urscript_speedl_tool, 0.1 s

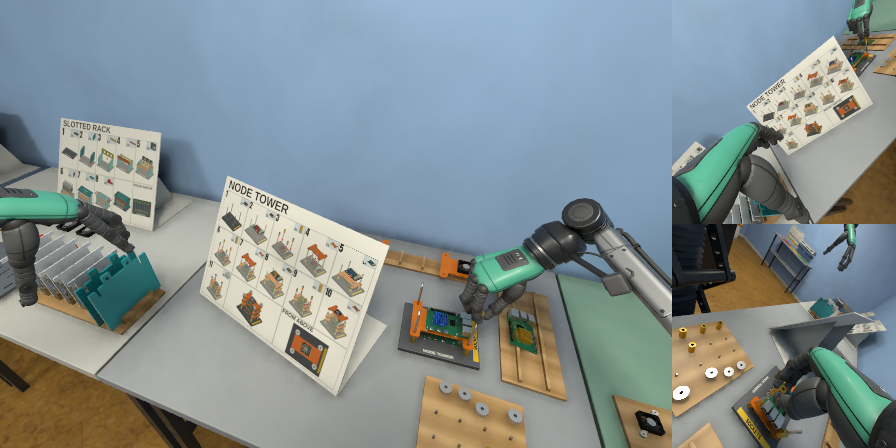R 260 471 366, -6 100 0, -100 -6 -6, 2, tips 16 37 124, 24 55 125, 6 54 125, -10 42 58, -21 41 52. L -339 298 306, 0 100 0, -55 0 -84, 96, tips 15 12 123, 21 -106 124, 4 -106 125, -13 -107 122, -28 -104 102. Base. Head 5 34. Camera 611, 0 59 80, 100 0 0

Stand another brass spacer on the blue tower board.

speedl(in_tool([0.000, -0.003, -0.002, -0.08, -0.16, -0.01]), a=5) # right
rq_move(255) # right
set_thumb([0.000, 0.000, 0.000]) # right
set_index([0.000, 0.000, 0.000]) # right
set_middle([0.000, 0.000, 0.000]) # right
set_ring([0.000, 0.000, 0.000]) # right
set_little([0.000, 0.000, 0.000]) # right
speedl(in_tool([0.000, 0.000, 0.000, 0.00, 0.00, 0.00]), a=5) # left
rq_move(0) # left
set_thumb([0.000, 0.000, 0.000]) # left
set_index([0.000, 0.000, 0.000]) # left
set_middle([0.000, 0.000, 0.000]) # left
set_ring([0.000, 0.000, 0.000]) # left
set_little([0.000, 0.000, 0.000]) # left
set_base([0.000, 0.000, 0.00])
set_head([0.00, 0.00])
